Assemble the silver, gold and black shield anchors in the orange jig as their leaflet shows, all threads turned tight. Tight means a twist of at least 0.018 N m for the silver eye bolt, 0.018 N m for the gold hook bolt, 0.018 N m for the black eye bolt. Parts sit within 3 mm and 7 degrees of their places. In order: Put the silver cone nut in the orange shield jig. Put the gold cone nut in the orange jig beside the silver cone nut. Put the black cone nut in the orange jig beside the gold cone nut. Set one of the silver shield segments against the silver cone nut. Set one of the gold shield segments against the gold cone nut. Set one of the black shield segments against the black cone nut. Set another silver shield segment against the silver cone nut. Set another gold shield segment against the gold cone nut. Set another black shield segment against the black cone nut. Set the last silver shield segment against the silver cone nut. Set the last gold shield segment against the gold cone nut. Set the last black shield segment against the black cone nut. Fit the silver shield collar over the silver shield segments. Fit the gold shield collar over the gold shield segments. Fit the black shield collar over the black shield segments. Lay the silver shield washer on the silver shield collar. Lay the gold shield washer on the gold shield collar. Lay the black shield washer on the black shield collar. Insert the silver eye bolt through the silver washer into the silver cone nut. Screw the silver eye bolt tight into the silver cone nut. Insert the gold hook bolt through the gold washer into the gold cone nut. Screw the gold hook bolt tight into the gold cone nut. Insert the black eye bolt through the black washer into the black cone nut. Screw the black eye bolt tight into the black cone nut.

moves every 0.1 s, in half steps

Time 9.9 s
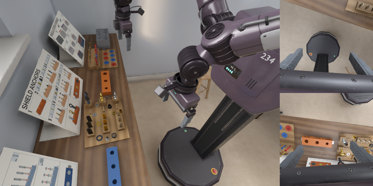C548 R489601425500600500541500409110e558513452 L541608324500600500458500591110e600496289

R504498499 L502498498
B500500503
B501499512
R502498498 B501497524
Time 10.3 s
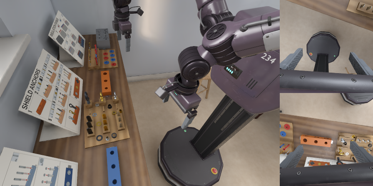C548 R488601422500600500544500410110e557513451 L541608322500600500456500590110e600496289

L502500498 B502495536
B503494546
B504493555
B504493563
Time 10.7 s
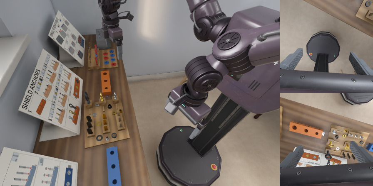C548 R477601402500600500556500417110e542513442 L545608312500600500443500582110e608496287

B504492569
B504491573
B505491576
B505491578
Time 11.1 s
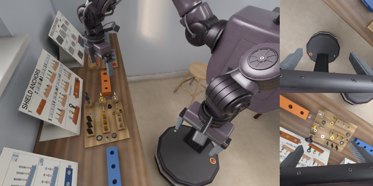C548 R469601374500600500572500430110e523513424 L553608298500600500428500570110e621496287

B505491576
B505491572
B504492567
B504493561
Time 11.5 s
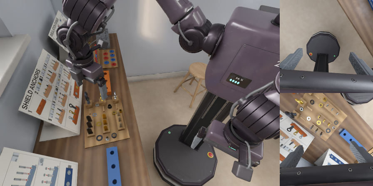C548 R466601340500600500585500448110e507513401 L564608286500600500415500552110e633496290

B503494553
B503495542
B502496532
B501497521
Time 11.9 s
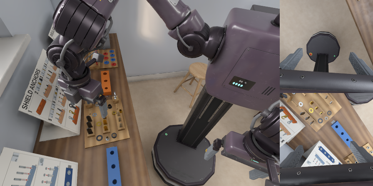C548 R468601319500600501592500461110e501513386 L573608279500600500408500539110e640496293

hold
hold
hold
hold
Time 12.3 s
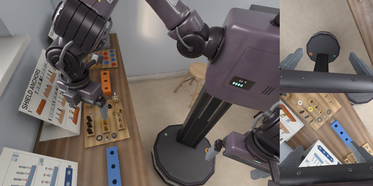C548 R468601318500600500592500461110e500513385 L574608279500600500408500539110e641496293

hold
hold
hold
hold
hold
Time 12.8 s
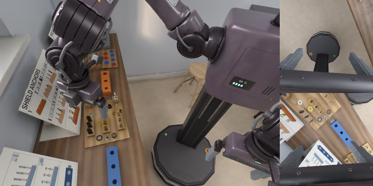C548 R468601318500600500592500461110e500513385 L574608279500600500408500539110e641496293

R504490503e499492494 L504490501e496494499
R504476501e499478494 L504476501e496480499
R504460501e499464494 L502460500e496466499
R504448503e501456494 L504450503e498458500
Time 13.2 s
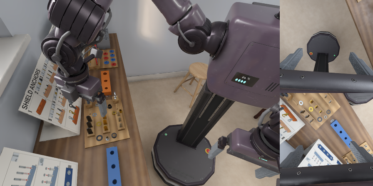C548 R468595318500600500592500461110e500509385 L574602279500600500408500539110e641491293

R502446502e501454494 L504450503e498458500
R502454500e499458494 L504456503e496460499
R504458501e497460493 L502458500e494462499
R504458501e497460495 L502458500e494462499
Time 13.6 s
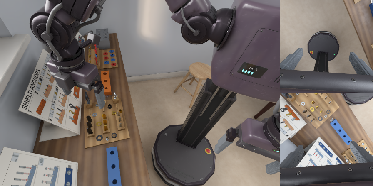C548 R468585318500600500592500461110e501499385 L574592279500600500408500539110e642482294

R502464502e497462495 L504466501e492464497
R504478503e495472495 L504480503e489472494
hold
hold
